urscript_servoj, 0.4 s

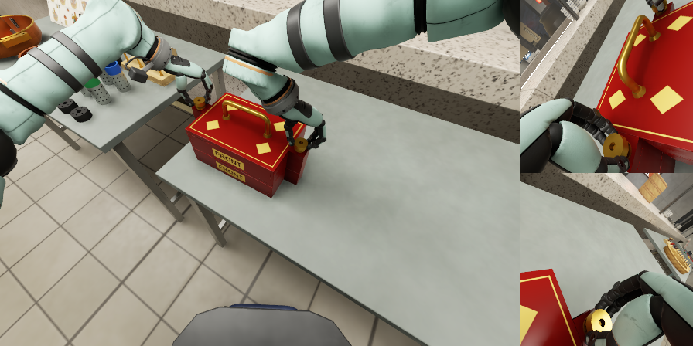R joints 134 27 -116 85 -101 116 -57, 509 -69 140, 0 0 -100, -8 -100 0, 22, tips 12 22 104, 20 56 105, 5 57 105. L joints 84 56 -51 73 123 -82 -9, 645 182 140, 0 1 -100, -45 89 1, 22, tips 15 -22 104, 21 -57 106, 6 -57 105. Torso joints 155. Base. Camera 201 4 474, 56 3 -83, 4 -100 -1
servoj([2.3419, 0.4712, -2.0294, 1.4799, -1.7584, 2.0286, -0.9907]) # right
rq_move(185) # right
set_thumb([0.012, 0.022, 0.104]) # right
set_index([0.020, 0.056, 0.105]) # right
set_middle([0.005, 0.057, 0.105]) # right
servoj([1.4601, 0.9749, -0.8888, 1.2726, 2.1550, -1.4299, -0.1540]) # left
rq_move(184) # left
set_thumb([0.015, -0.022, 0.104]) # left
set_index([0.021, -0.057, 0.106]) # left
set_middle([0.006, -0.057, 0.105]) # left
set_torso([0.155])
set_base([0.000, 0.000, 0.0000])

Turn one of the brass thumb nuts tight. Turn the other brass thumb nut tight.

servoj([2.2554, 0.4338, -2.0361, 1.2178, -1.5912, 2.2413, -0.7345]) # right
rq_move(230) # right
set_thumb([0.012, 0.024, 0.104]) # right
set_index([0.020, 0.055, 0.105]) # right
servoj([1.5861, 0.7346, -0.8393, 0.7471, 2.5574, -2.0162, -0.6963]) # left
rq_move(232) # left
set_thumb([0.014, -0.024, 0.104]) # left
set_index([0.021, -0.056, 0.106]) # left
set_middle([0.006, -0.055, 0.105]) # left
set_base([0.000, 0.000, 0.0011])
